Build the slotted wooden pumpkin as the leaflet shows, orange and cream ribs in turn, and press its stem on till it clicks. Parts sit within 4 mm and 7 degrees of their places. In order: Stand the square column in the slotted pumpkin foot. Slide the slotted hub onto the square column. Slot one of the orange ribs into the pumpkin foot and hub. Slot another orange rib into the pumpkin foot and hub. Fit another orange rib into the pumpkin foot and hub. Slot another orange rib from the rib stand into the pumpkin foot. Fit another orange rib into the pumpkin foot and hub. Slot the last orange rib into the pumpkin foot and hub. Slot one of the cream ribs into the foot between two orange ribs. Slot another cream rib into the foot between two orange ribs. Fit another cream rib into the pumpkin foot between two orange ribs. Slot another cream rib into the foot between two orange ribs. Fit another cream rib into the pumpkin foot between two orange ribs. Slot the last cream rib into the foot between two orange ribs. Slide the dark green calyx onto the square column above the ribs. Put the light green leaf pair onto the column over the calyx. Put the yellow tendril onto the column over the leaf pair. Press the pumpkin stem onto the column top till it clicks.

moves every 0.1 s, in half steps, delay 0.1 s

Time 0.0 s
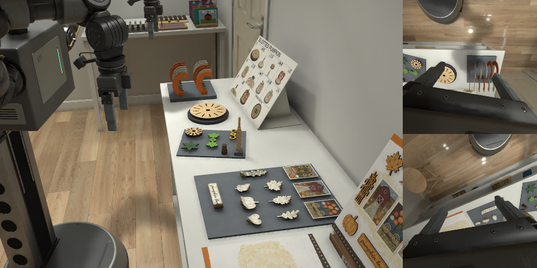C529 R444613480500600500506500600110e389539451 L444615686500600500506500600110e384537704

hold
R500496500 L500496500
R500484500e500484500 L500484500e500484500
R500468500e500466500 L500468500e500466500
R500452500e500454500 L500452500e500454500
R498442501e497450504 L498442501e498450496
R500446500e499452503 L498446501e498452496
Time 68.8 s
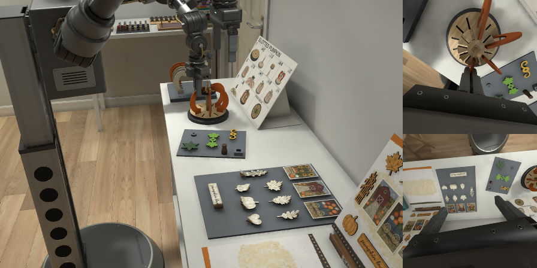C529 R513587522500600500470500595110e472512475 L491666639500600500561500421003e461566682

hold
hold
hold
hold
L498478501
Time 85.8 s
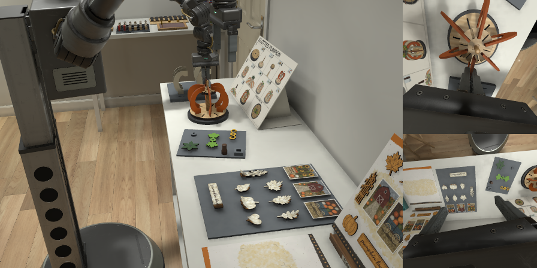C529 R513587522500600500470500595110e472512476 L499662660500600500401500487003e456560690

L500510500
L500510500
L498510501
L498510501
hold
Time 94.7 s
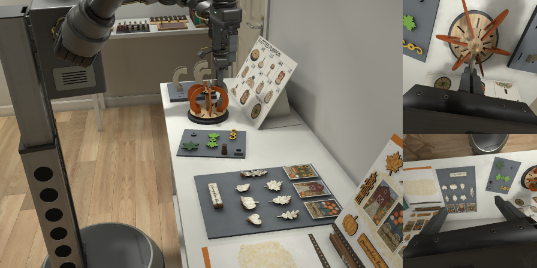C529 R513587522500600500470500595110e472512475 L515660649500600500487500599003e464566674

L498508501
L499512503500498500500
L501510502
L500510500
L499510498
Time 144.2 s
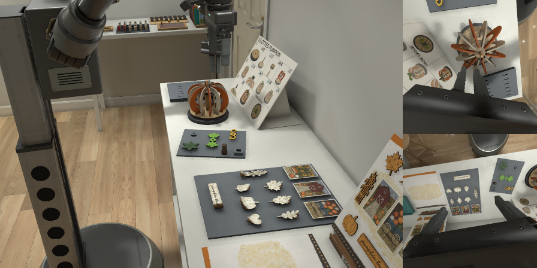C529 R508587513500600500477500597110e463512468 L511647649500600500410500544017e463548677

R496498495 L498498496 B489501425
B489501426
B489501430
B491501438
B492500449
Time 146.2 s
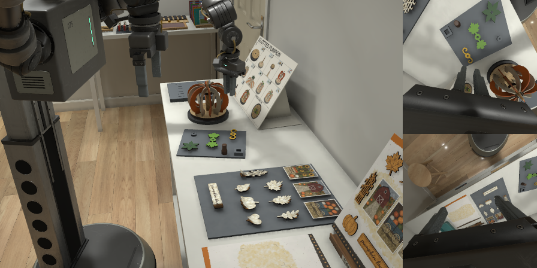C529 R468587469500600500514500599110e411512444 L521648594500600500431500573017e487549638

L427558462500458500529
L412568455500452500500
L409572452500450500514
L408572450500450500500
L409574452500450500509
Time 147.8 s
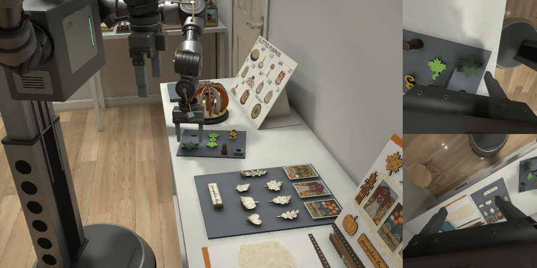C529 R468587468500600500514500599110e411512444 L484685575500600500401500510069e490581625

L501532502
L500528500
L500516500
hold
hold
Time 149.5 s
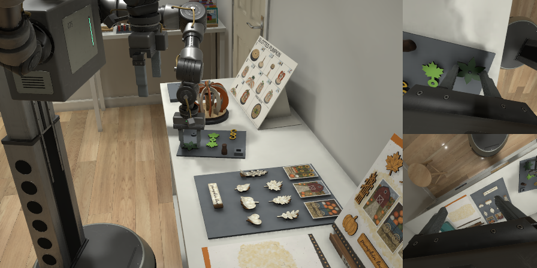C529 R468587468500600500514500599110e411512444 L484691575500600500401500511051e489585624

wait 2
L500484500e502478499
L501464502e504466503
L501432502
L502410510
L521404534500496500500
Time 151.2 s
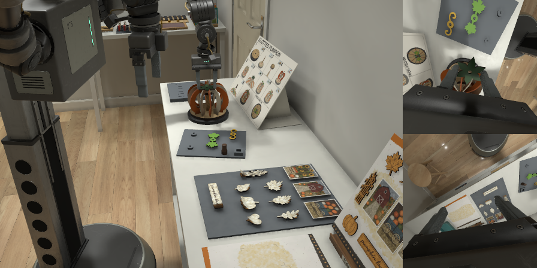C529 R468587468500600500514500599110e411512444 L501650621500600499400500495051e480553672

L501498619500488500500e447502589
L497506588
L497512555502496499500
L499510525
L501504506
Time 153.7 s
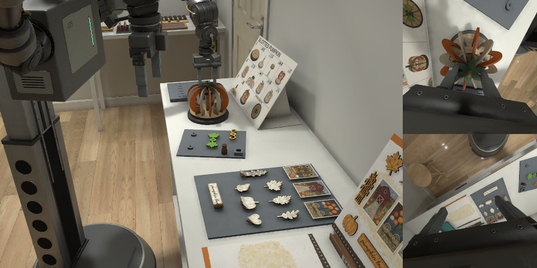C529 R468587469500600500514500599110e411512444 L501659647500600500401500486051e470561691

hold
hold
L500498500500500500519
hold
hold
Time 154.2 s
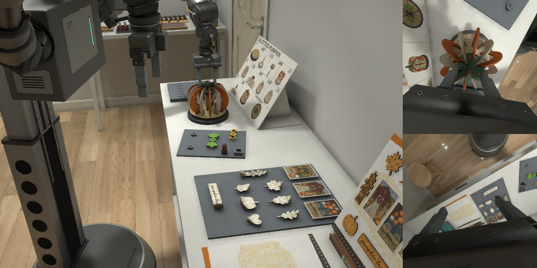C529 R468587469500600500514500599110e411512444 L501659647500600500401500486051e471561691

hold
hold
hold
L499480498
L500460491
L503450459500504500500
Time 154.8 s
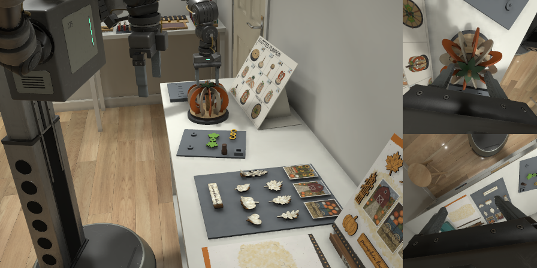C529 R468587469500600500514500599110e411512444 L501657647500600500401500486070e470561691

L504458423500510500500
L506476391500514500500
L508496377500514500500
L508518372500514500500
L506532378500514500492e549516388
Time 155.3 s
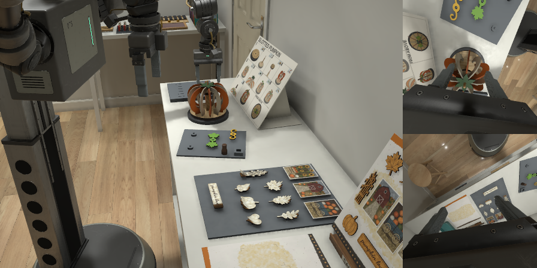C529 R468587468500600500514500599110e411512444 L502649627500600500400500494070e478556677

L506552387500512500500e543530389
L506566395498512501486e535542395
L505582403498510501500
L507586411499510498492
L505592422499508498500
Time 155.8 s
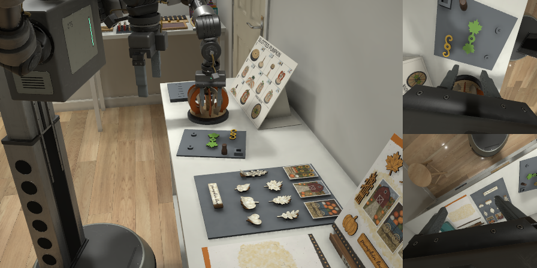C529 R468587468500600500514500599110e411512444 L504663599499600500400499505050e489564650

L504592438499508498500
L503578463
L502556486
L502528499
hold
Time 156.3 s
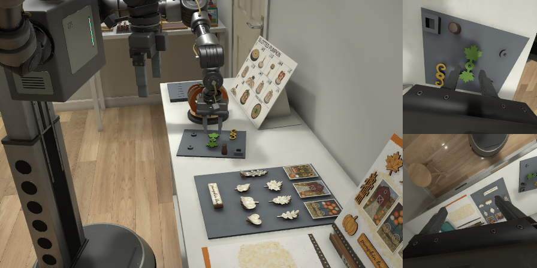C529 R468587468500600500514500599110e411512444 L505683585500600500401500510042e490580634

hold
hold
hold
L501514502
L501526502500502500500
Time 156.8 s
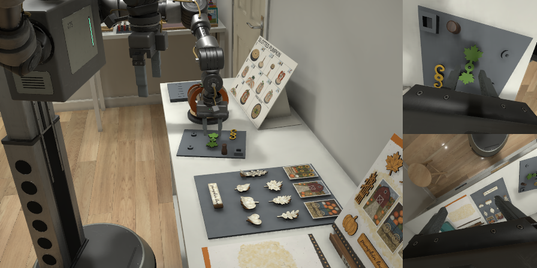C529 R468587468500600500514500599110e411512444 L505685585500600500401500510042e490581634

L501532502
L500526500
L500516500
hold
hold
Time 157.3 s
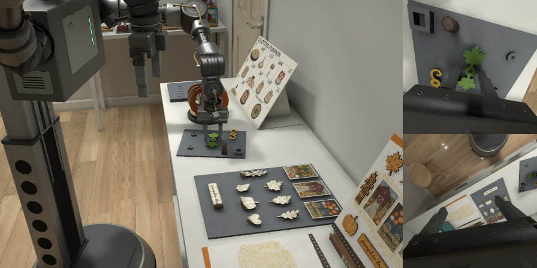C529 R468587468500600500514500599110e411512444 L505691586500600500401500511042e490585633

L500500500500500500460
L500500500500500500460
L500500500500500500462
hold
hold
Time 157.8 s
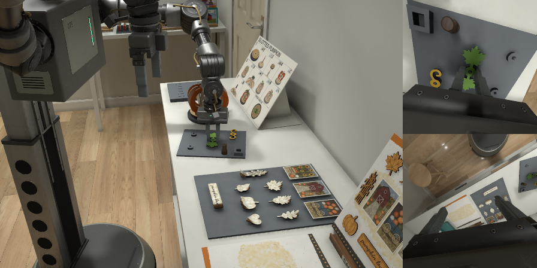C529 R468587469500600500514500599110e411512444 L505691586500600500401500511023e490585633

hold
L500484500
L500462500
L499430503
L498406510500498500500
L496392535501496502500
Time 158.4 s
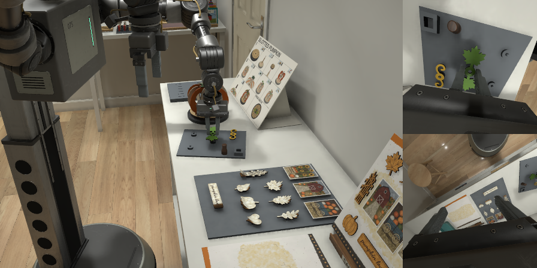C529 R468587468500600500514500599110e411512444 L505681586501600500401501511023e490580634

L495392564501492502500
L494400587501490502500
L494410600501488502500e476428600
L493426612501488502500e468440606
L493442621500486500500e460456612
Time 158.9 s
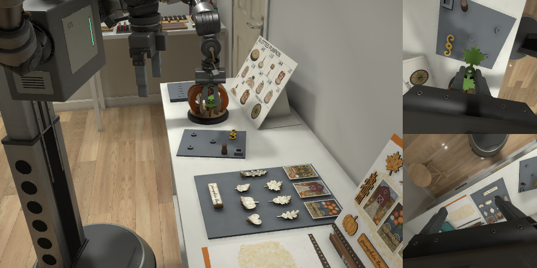C529 R468587469500600500514500599110e411512444 L504656604500600500400500503023e488561653

L492464628500486500500
L491478632501484502500
L491492630501486502500
L492498623500486500500
L493508594500490500500
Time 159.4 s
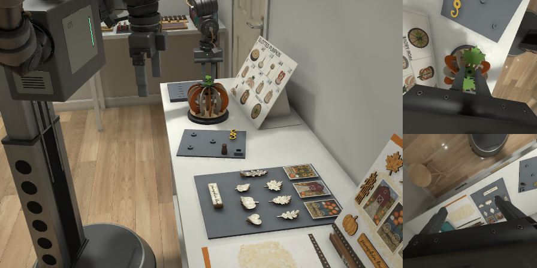C529 R468587469500600500514500599110e411512444 L502649636500600500400500491023e475556682

L496512557500494500500
L499510525
L501504506502498499500
L500500500
hold
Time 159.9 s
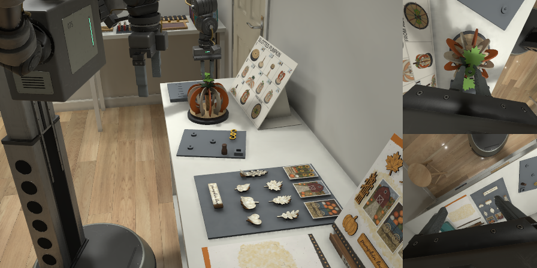C529 R468587468500600500514500599110e411512444 L501651647500600500401500486023e469558693

hold
hold
hold
L502504499
L502508499500502500500
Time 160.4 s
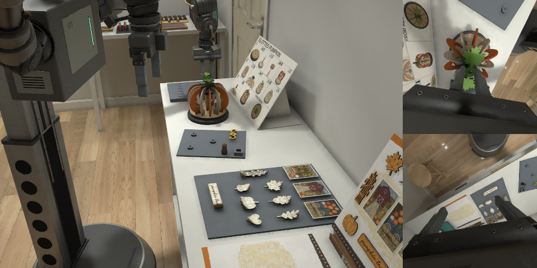C529 R468587469500600500514500599110e411512444 L501651647500600500401500486023e469558693

L500512500
L498512501e503500496
L500512500
L500510500
L500510500
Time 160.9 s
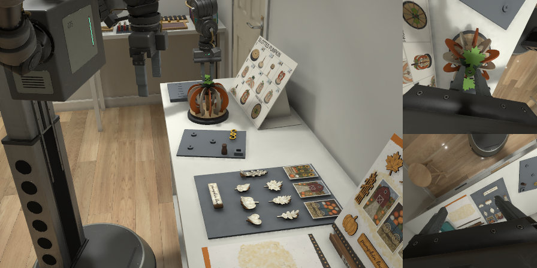C529 R468587469500600500514500599110e411512444 L501654647500600500401500487023e469558692

L500510500
L500512500
L500512500
L500510500
L500510500
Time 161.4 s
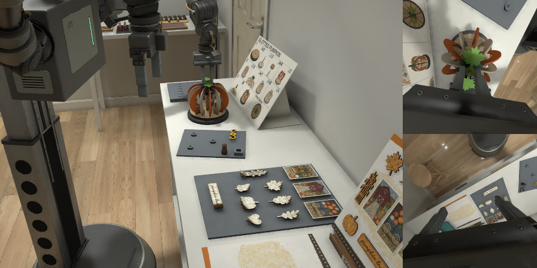C529 R468587469500600500514500599110e411512444 L501656647500600500401500487023e470560692

hold
hold
hold
L500500500500500500519
hold
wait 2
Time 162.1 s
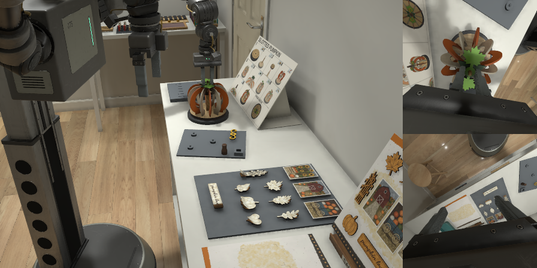C529 R468587469500600500514500599110e411512444 L501658647500600500401500487027e470561692

hold
hold
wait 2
L501476497
L505454487500502500500
L523452450500506500500
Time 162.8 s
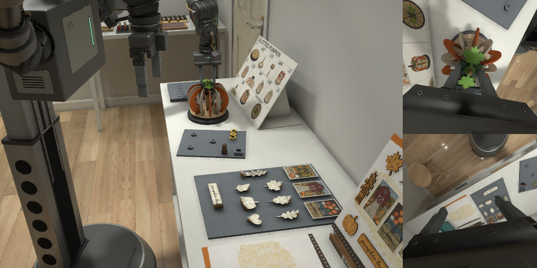C529 R468587469500600500514500599110e411512444 L502655647500600500401500487042e470560692

L542468410500512500500
L555488381501516502500
L559508373501516502500e562496374
L557532376500516500500
L552554385499516498500
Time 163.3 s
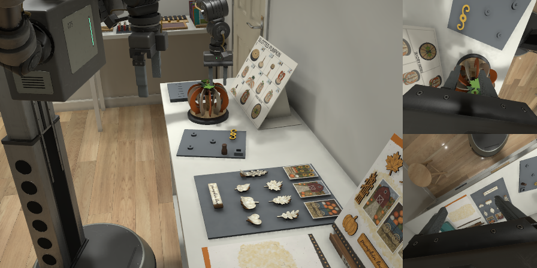C529 R468587468500600500514500599110e411512444 L513651622499600500400499498042e481556672

L544578402499514498500
L541598414499512498500
L535612428500510500500
L529610440499508498500
L518592463
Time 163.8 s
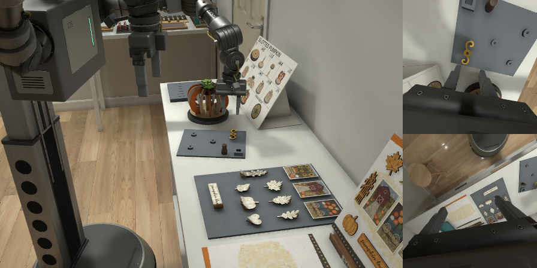C529 R468587469500600500514500599110e411512444 L523673599499600500400499509042e490571643

L509566487
L501536502
L500514504
hold
hold
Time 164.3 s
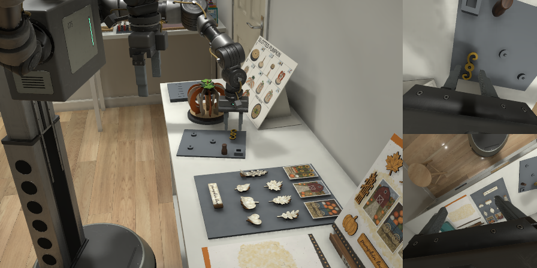C529 R468586469500600500514500599110e411512444 L525685596500600500401500510042e490582634

hold
L500512500
L500524500500502500500
L498532501
L500528500
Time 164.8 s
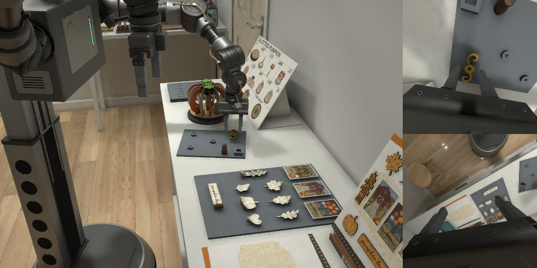C529 R468587469500600500514500599110e411512444 L525688596500600500401500511042e490584634

L500518500
hold
hold
L500498500500500500460
L500500500500500500460
L500500500500500500460
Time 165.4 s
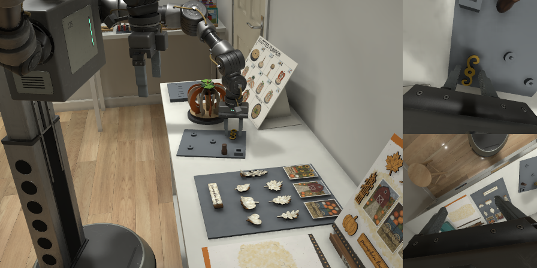C529 R468587468500600500514500599110e411512444 L525691596500600500401500511042e490586633

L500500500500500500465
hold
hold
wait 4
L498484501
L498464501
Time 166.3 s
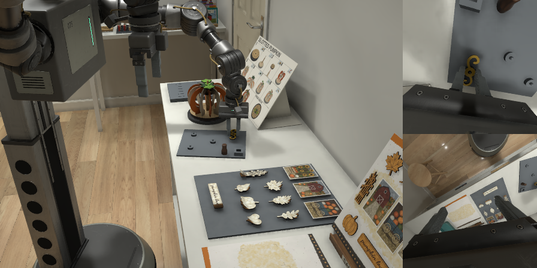C529 R468587468500600500514500599110e411512444 L525691596500600500401500511023e490586633

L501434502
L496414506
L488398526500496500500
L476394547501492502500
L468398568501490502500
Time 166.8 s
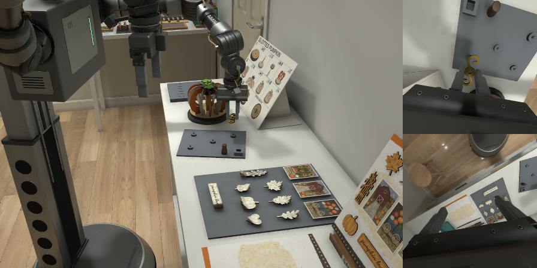C529 R468587468500600500514500599110e411512444 L524671599501600500400501510024e490574639

L463406581501490502500
L456422594501488502500
L451438603501486502500e461450609
L447460609501484502500
L447476613501484502500
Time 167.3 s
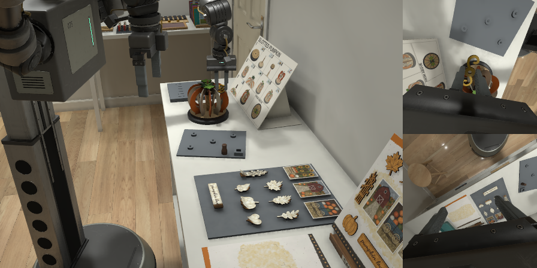C529 R468587469500600500514500599110e411512444 L514651621501600500400501499023e484558665

L448492615501484502500
L451498607500484500500
L461508578500488500500
L476512549
L490510520501498502500
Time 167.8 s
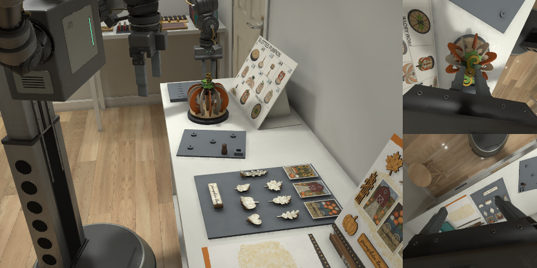C529 R468586469500600500514500599110e411512444 L502650645500600500401500487023e470557690

L498504505
hold
hold
hold
L498502501
